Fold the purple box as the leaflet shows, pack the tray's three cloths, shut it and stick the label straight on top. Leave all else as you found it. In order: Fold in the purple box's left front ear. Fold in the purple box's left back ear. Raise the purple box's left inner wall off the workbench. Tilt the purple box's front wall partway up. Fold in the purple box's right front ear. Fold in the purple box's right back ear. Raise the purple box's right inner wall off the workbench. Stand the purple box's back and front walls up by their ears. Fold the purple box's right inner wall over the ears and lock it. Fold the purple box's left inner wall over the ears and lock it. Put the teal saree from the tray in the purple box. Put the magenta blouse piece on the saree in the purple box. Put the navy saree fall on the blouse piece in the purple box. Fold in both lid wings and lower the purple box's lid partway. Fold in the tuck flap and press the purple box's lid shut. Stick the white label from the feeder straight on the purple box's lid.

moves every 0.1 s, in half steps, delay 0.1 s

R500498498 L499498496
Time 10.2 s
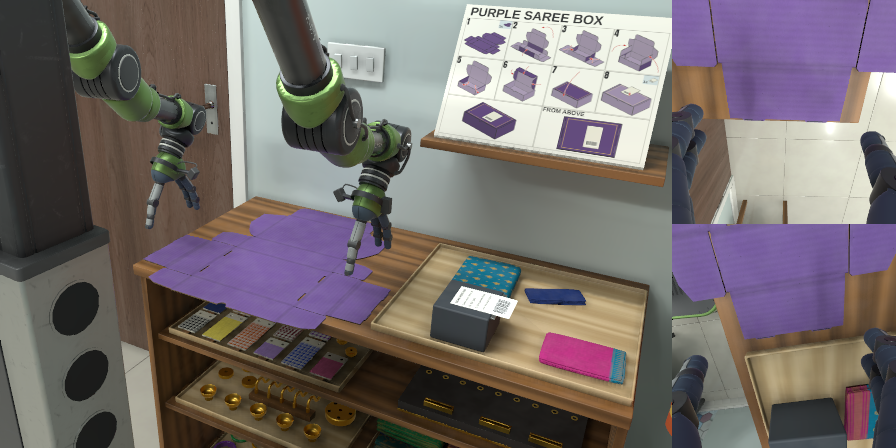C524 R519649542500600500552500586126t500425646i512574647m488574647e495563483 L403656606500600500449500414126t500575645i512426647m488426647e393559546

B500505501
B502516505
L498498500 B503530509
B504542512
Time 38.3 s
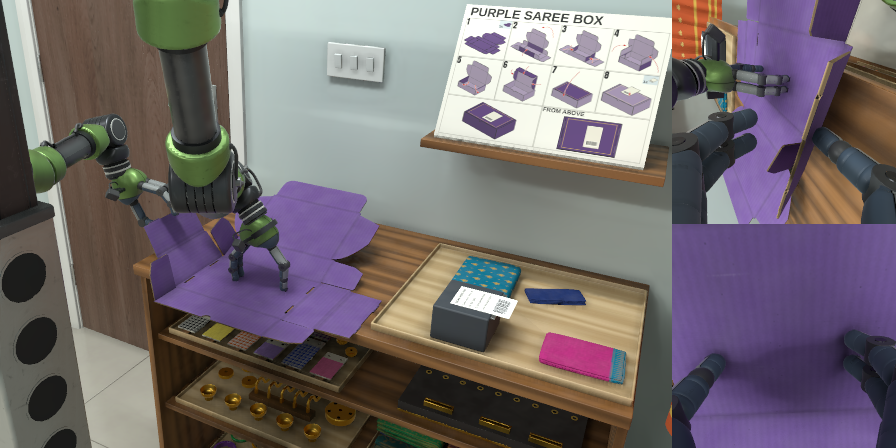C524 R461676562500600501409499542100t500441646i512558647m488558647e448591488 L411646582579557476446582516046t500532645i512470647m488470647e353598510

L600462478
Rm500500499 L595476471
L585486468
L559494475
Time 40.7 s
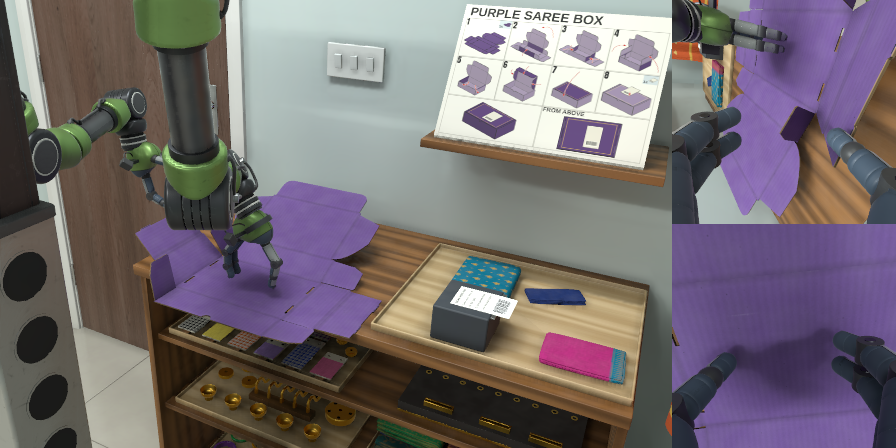C524 R456669550493600499413494548075t500453646i512546647m488545647e449596473 L414640595568566467436575516087t500553646i512449647m488449647e360594529

R455480356499520539500t500511500i500488500m500488500 L598548440505510542500
R459492357507522551500t500511500i500488500m500489500 L595558444511512542500t500502499
R464504362517528561500t500504499i500497500m500497500 L591562445515512542500
R472522379530532566500t500513497i500490498m500490498 L587568442521514544500
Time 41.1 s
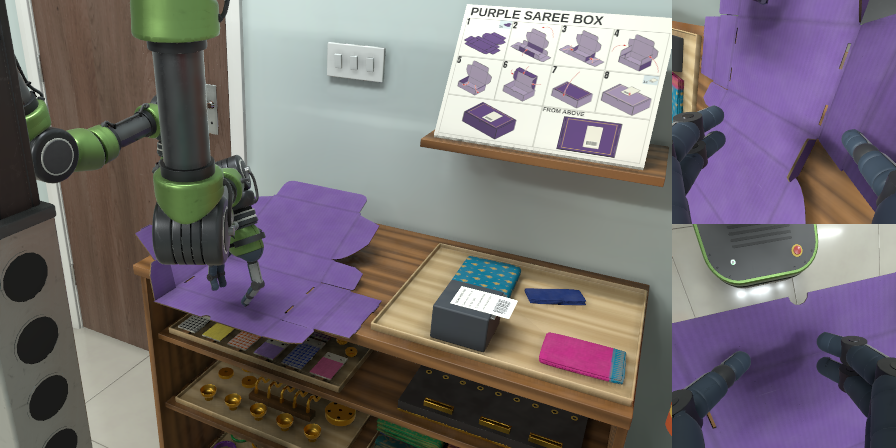C524 R448667527469595505423472557051t500465646i512533647m488533647e449598449 L429649586548581467421557523099t500559646i512442647m488442647e367593529

R487540405544536566500t500503500i500498500m500498500 L583570441527514545500
R501552434559542557500t500512498i500491499m500491499 L582574439532516546500
R514558458568546544500t500498501i500501501m500501501 L578576438536518547500
R520546474564548525500 L576576435541518546500
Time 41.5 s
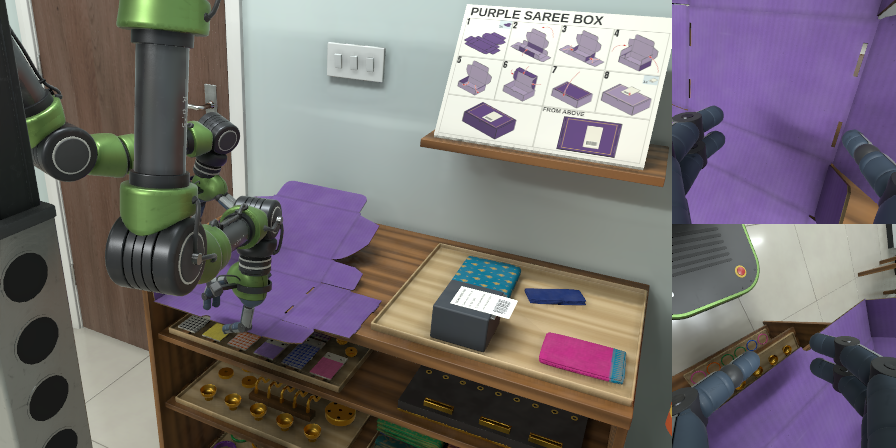C524 R447673516445577533448438558038t500473644i512528646m488528646e443595432 L440659578527593476413534536100t500559645i512442646m488442646e375592528

R524524485548548505500 L573574431545520545500
R520506492528538494500 L561560440541518536500
R513498495514524493500 L538536459528514523500
L517516479
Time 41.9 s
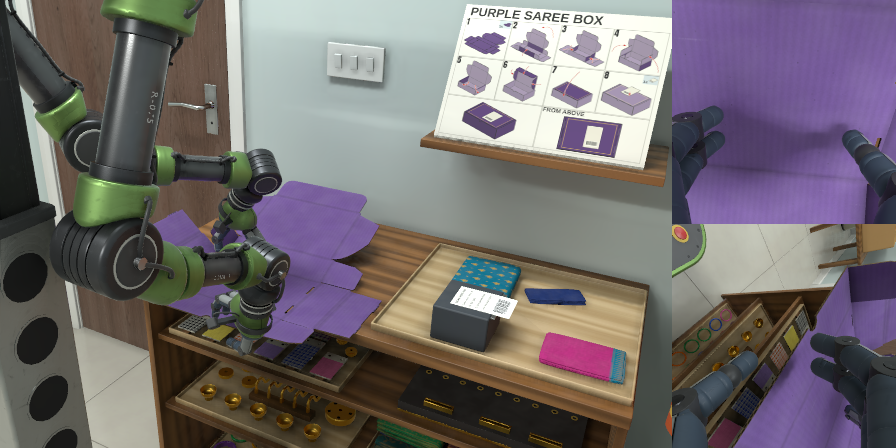C524 R450676514453562563464422551044t500469645i512530647m488530647e431590422 L450671569502600497413503549100t500559645i512442646m488442646e390587526

hold
hold
hold
hold
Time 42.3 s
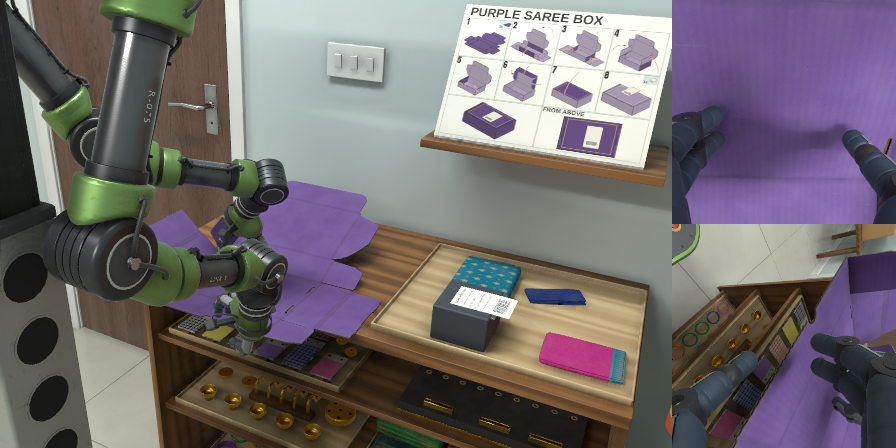C524 R451676514456562565465421551044t500469645i512530647m488530647e430589421 L452672567499600500414499551100t500559645i512442646m488442646e394585524

hold
L497498497
R496498499
hold
hold
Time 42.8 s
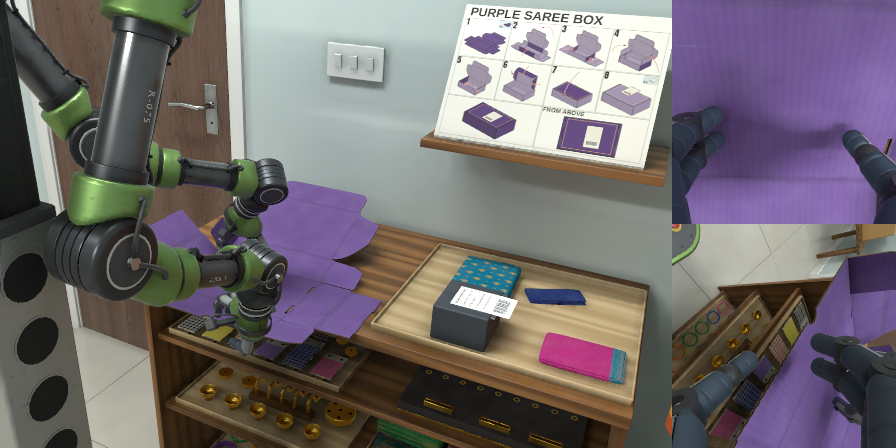C524 R451676514456562565465421551044t500469645i512530647m488530647e430589421 L452672567499600500414499551100t500559645i512442646m488442646e394586524

R498500500
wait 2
R507500516 L496510499
R515500532 L496522499
R522500546 L496534499500500498500
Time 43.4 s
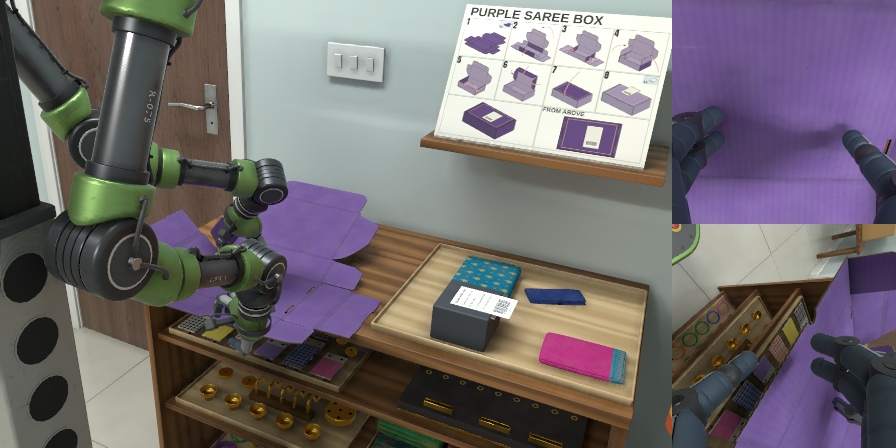C524 R451676515456562565465421551044t500469645i512530647m488530647e430589421 L451672567499600500414499551100t500559645i512442646m488442646e394586524

R524496549 L498536500
R518474537 L498526500
R511450523
R511430523500500500500
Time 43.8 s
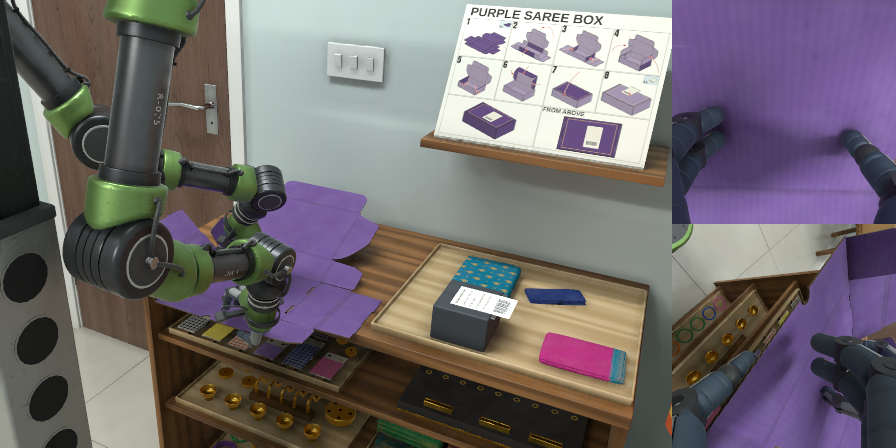C524 R454676521455562565465421551045t500468645i512530647m488530647e433592426 L452676567501600500414501551100t500559645i512442646m488443646e395585525

R514422530 L495518497i500499501m500499501
R519426541 Lt500500501
R525434553t500504500
R528448558
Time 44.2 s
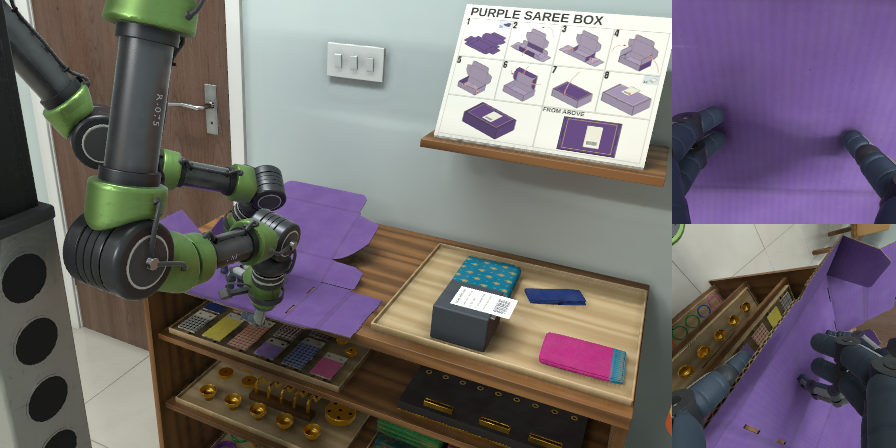C524 R456665525456562565465421551048t500465646i512530647m488530647e434592427 L452676567501600500414501551100t500559645i512443646m488443646e395585525

R528460558t500507499 L495518497500500502500
R522474546t500508499
R511486525t500509499
R494504490t500509499 Li500498501m500498501
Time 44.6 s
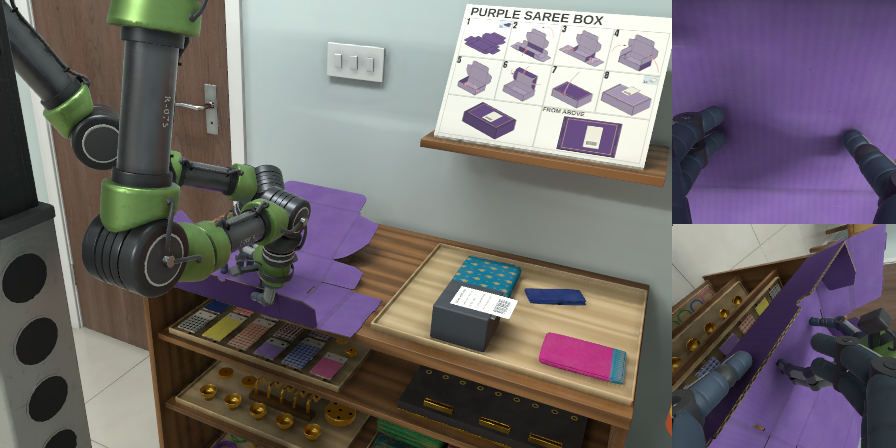C524 R460659533455562565465421551048t500465646i512530647m488530647e438594433 L452676567501600500414501550099t500559646i512443646m488443647e395584525

R478520460t500509499
R470540444t500508498
R468552441 Lm500497500
R477544458 Li500497500
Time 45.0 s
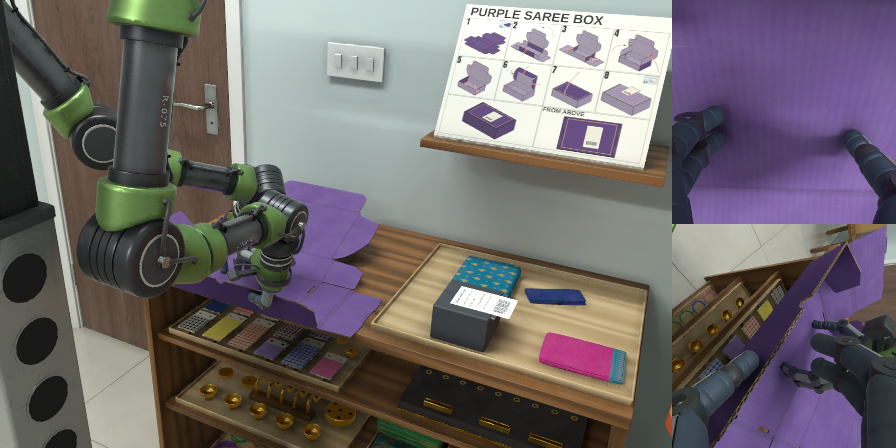C524 R458661529456562565465421551042t500471645i512530647m488530647e435593429 L452676567501600500414501550099t500559646i512443647m488443647e395585525

Rt500501500
Rt500498501 Lm500497499
Rt500495501
Rt500495501 Lm500497499
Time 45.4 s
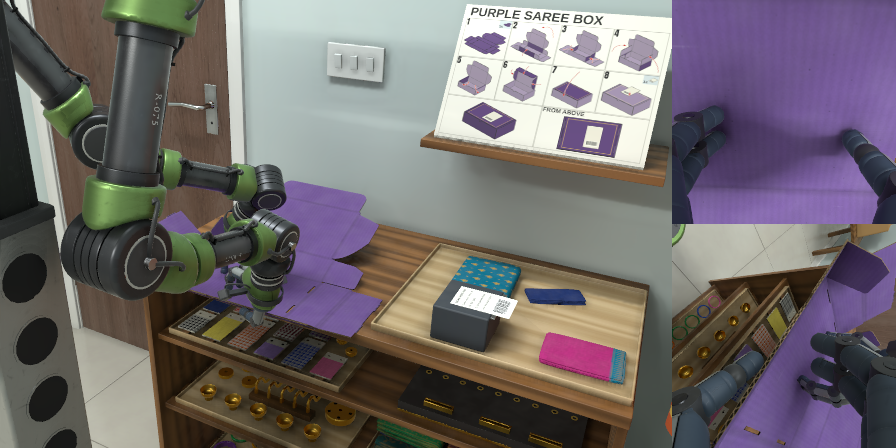C524 R455666524455561565465421550039t500474644i512530647m488530647e433592426 L452676567501600500414501550099t500559646i512443647m488443647e395584525

Li500497500m500499500
Lm500501500
R500500502
R501500504 Li500496500m500502500
hold
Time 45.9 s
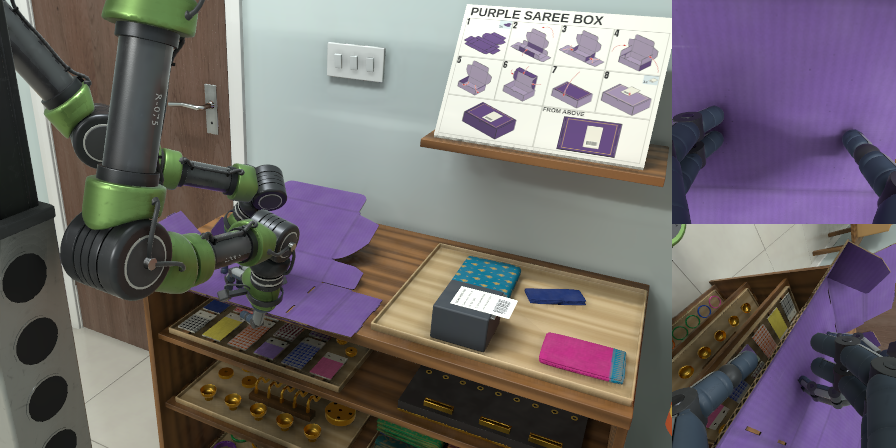C524 R455667524455562565465421551044t500469645i512530647m488530647e433592425 L452676567501600500414501550100t500559646i512443647m488441646e396584526

hold
hold
hold
R499504494492490508500
R501506488484480515500
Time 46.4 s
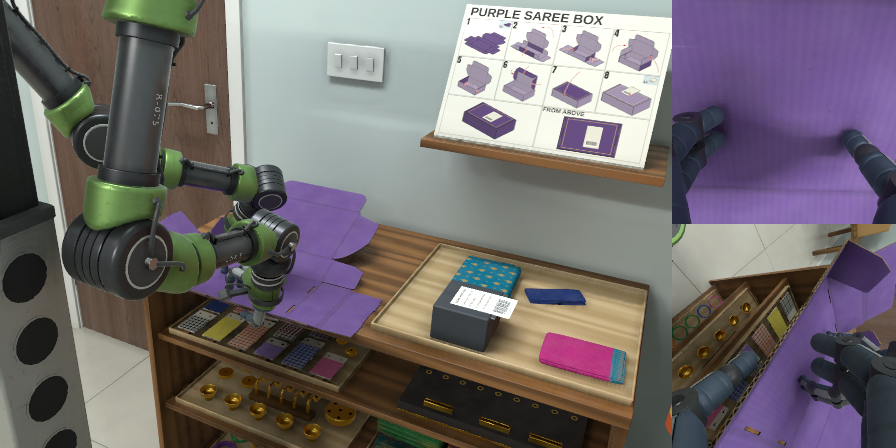C524 R455667524455562565465421551044t500469645i512530647m488530647e433592426 L452676567501600500414501550100t500559646i512443647m488442646e396584526

R505506489477472521500
R515506489472470524500 Li500495500
R540504476472472524500
R569502460476474523500
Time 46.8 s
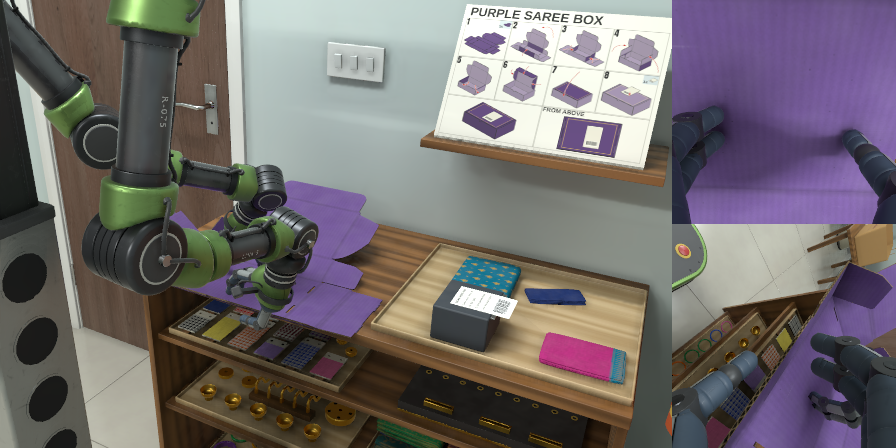C524 R456668521440563550466424555044t500469645i512530647m488530647e436594434 L452676567501600500414501550100t500559646i512443647m488442646e396584526

R598500449490480518500
R614500450506486512500
R607504465520490501500 Lt500501500
R588508483531490489500
